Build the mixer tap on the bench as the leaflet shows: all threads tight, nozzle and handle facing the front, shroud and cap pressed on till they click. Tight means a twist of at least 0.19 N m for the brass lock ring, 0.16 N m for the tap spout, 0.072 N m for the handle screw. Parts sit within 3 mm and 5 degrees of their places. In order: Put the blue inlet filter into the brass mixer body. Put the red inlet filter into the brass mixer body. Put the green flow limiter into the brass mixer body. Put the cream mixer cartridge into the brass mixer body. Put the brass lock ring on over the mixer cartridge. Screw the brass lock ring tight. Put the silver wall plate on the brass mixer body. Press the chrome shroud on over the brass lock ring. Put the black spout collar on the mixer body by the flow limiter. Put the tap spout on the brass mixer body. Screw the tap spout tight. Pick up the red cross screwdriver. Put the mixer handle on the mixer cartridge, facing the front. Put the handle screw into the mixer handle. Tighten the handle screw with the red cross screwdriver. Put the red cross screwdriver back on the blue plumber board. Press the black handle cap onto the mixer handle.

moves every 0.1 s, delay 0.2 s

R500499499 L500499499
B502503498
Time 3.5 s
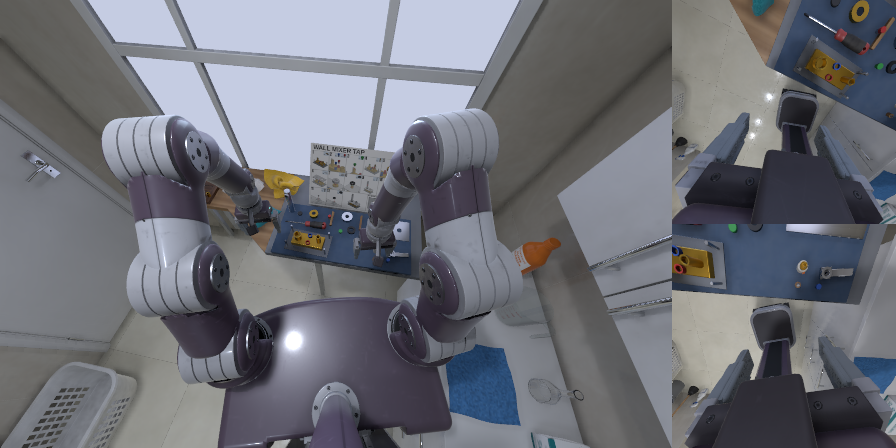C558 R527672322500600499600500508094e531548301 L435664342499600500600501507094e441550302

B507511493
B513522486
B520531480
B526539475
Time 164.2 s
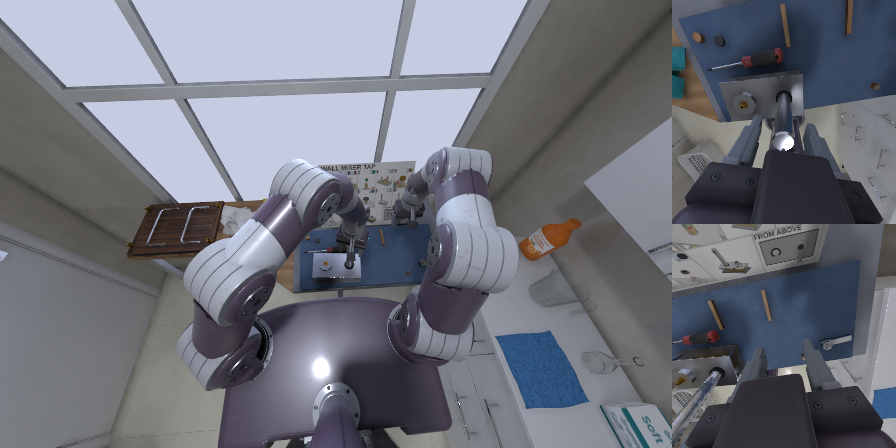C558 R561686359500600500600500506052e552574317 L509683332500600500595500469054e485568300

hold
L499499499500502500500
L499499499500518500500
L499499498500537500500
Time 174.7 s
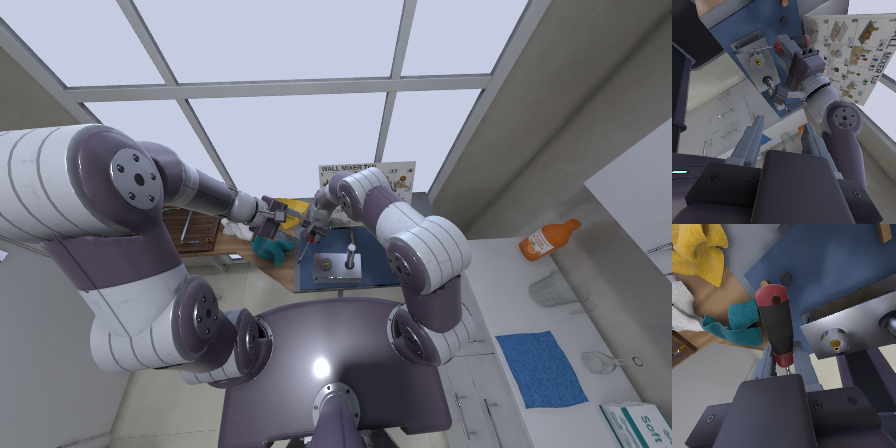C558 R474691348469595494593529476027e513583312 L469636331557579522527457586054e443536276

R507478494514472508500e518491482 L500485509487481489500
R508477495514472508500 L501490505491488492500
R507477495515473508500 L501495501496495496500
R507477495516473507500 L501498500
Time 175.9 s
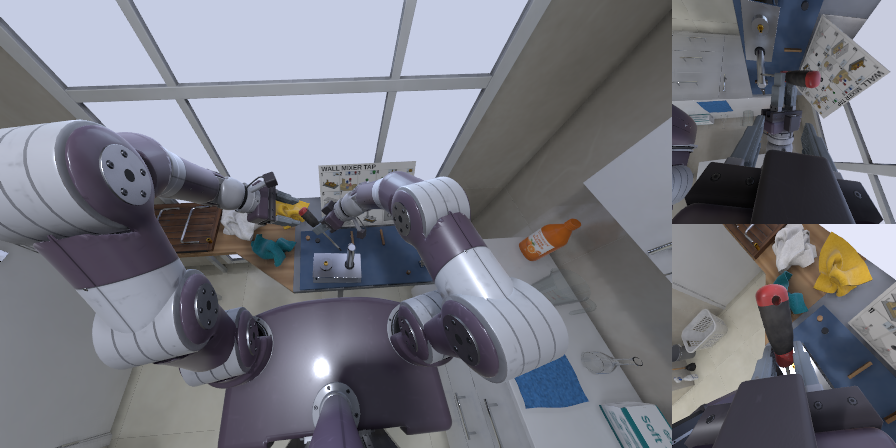C558 R483662342438578508531516594027e532567291 L468629335564573524493474596054e441535276

R506478495522479504500e507486492 Le500501499
R505480495521481504500e506487494 Le500501499
R504485496516486502500e505491495
R503490497510491501500e503493498 Le500500500
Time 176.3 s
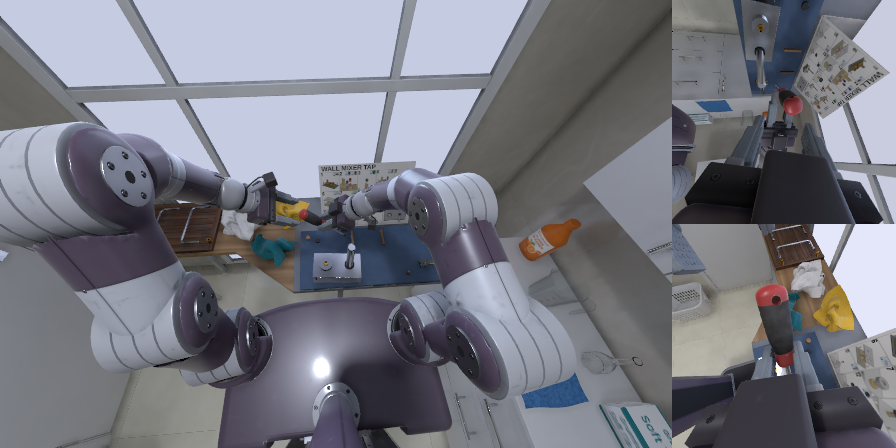C558 R485652341430570512501483599027e535561287 L468629335564573525492474596054e442536276

R502494499505495501500e501497500
R501498499e500500500
R500499499e500500500
Re500500500
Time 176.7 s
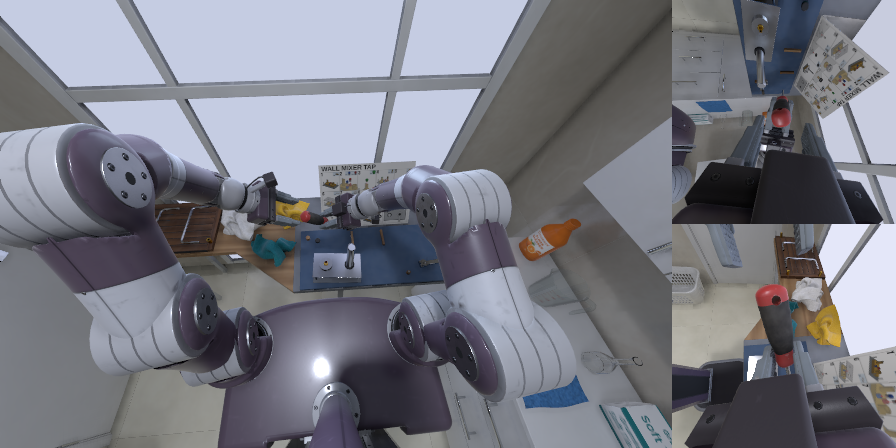C558 R486650340428568513492474596027e536559287 L468629335564573525492474596054e442536276

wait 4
L501499498
hold
hold
hold
Re501503496 L506505499e502507498
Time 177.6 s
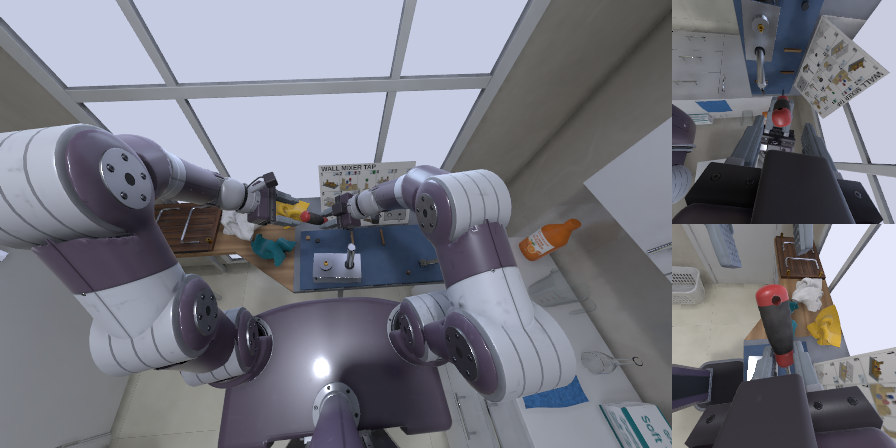C558 R486650340428568513492474596027e536559287 L468629335564573525492474596054e442536275

L511511500
L514514502
L515515504
L516518504
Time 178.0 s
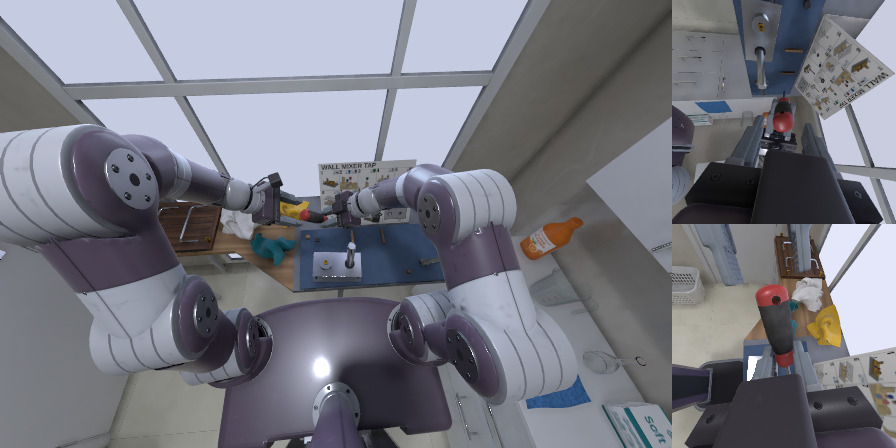C558 R486647340428568513492474596027e536558286 L472631336564573525492474596054e443537278

L516518505
L514515504
L510511502
L505506500
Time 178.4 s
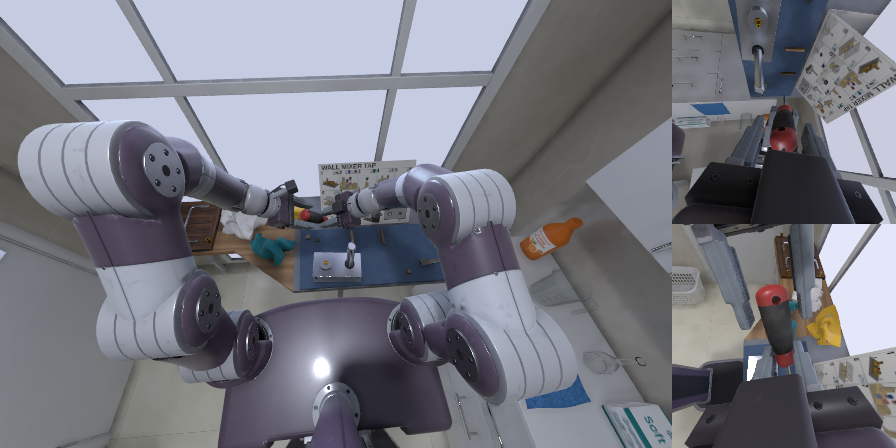C558 R486648340428568513492474596027e536558286 L479639338564573524493474596054e445540285

L502501499
hold
hold
L500499499501500500460
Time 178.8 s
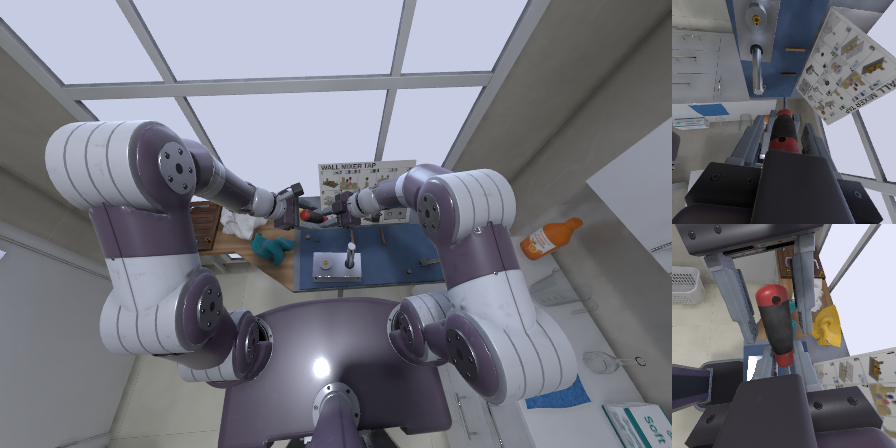C558 R486648340428568513492474596027e536558286 L481641339564573524492474596054e445541286

L500499499500500500460
L500499499500500500460
L500499499500500500490
L500499498500500500490
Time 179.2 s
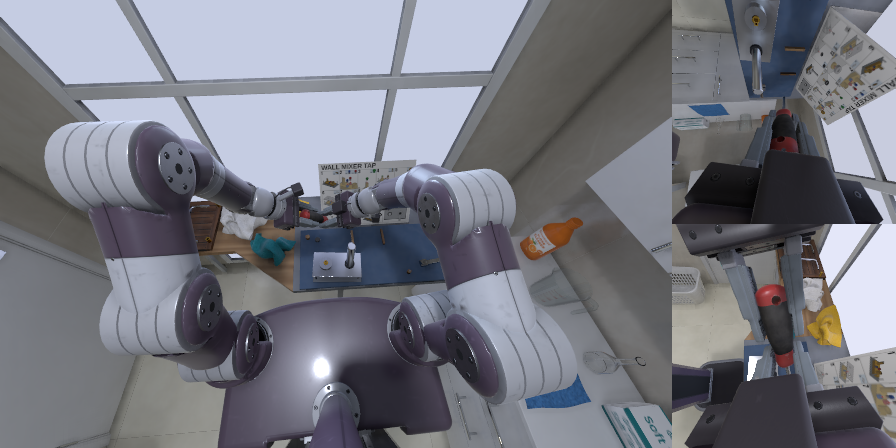C558 R486648340428568512492474596027e536558286 L481641339564573525492474596033e445541286

L500499498500500500490
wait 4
R500499499500500500519
hold
hold
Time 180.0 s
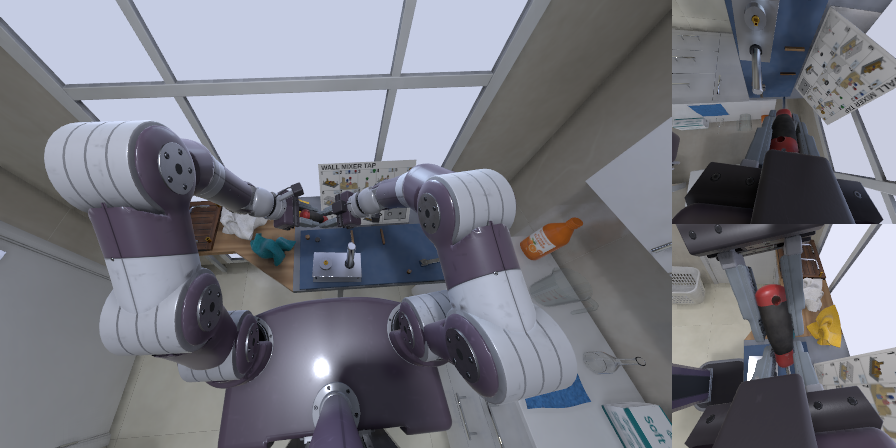C558 R486648340428568512492474596030e536558286 L481641339564573525492474596033e445541286

hold
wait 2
R503497498
R509492497e503491498 Le500500499
R515485496e505485497 Le500500498
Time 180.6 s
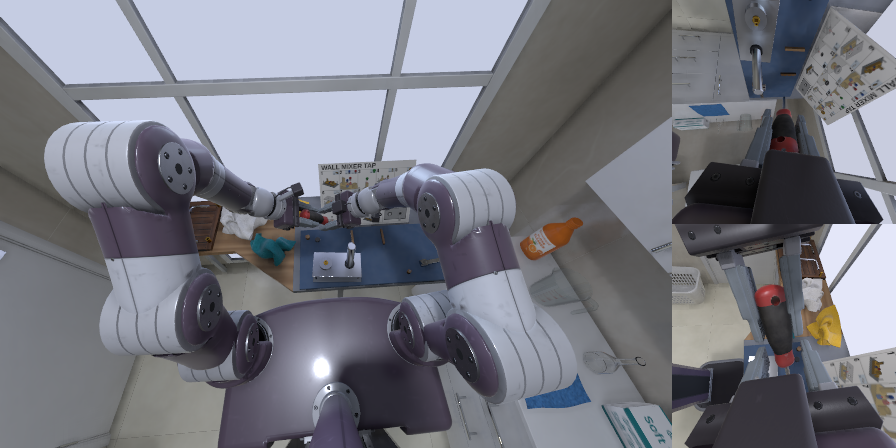C558 R487647340428568512492474596046e537558286 L481641339564573525492474596033e445541286

R520480495e507481495 Le500500498
R523487496500500499503 L494501497500500503500
R523503497499500496500 L482504495498501507500
R527519498498500493500 L468509492496503513500
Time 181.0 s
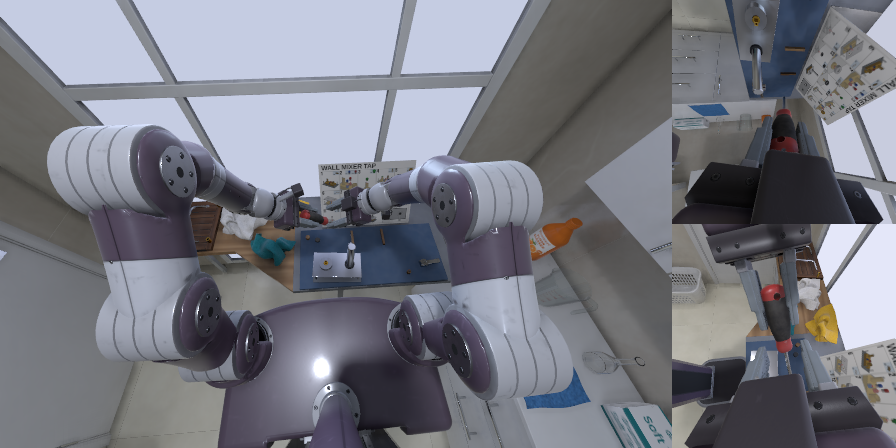C558 R495641339428569513492474596046e539552284 L479642339563574525493474596033e445542285

R537531499498500491500 L452514490494505520500
R546537499497500489500 L442517488493506524500
R550538499497500487500 L438518487493506526500
R551539498497500487500e516505530 L437516486493506526500e497499501
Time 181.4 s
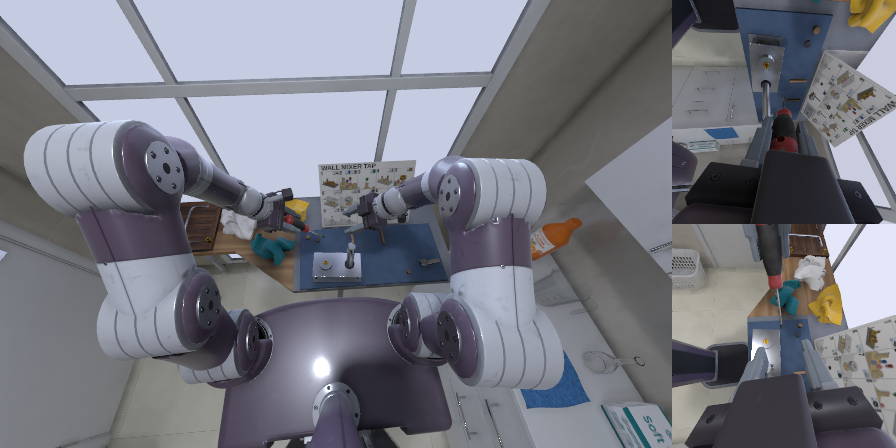C558 R511653338437577510489478597049e544555289 L460647335542590515506481598033e442540285

R551540498497501487500 L439515486492505526500
R551540498497501486500 L448512489493504522500
R551539498498501486500 L463508493496504516500
R551539498498501486500 L479504495497503510500
